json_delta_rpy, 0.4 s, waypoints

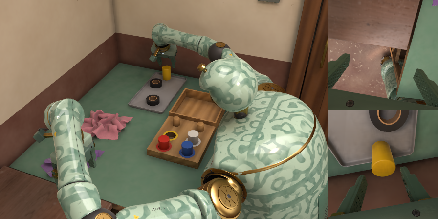R 688 -549 88, 7 -38 -92, 99 13 2, 58. L 502 317 224, 0 0 -100, 0 -100 0, 110. Base. Camera -40 808 955, 39 -70 -59, -88 -47 -3

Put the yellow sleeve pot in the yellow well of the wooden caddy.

{"right": {"position": {"x": -0.3, "y": 0.0, "z": -33.1}, "rotation": {"roll": 0.3, "pitch": -0.4, "yaw": -0.6}}, "left": {"position": {"x": -0.2, "y": 0.3, "z": 0.1}, "rotation": {"roll": 0.0, "pitch": -0.1, "yaw": 0.0}}}
